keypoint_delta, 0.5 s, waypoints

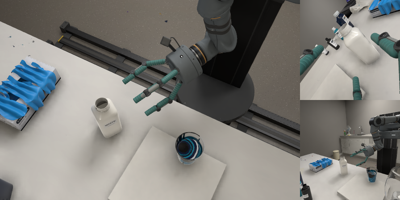R -57 700 384, -83 26 -50, -52 0 86, 117. Camera 835, -2 88 48, 100 2 0

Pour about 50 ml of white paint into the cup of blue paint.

R497505498500501500501502501
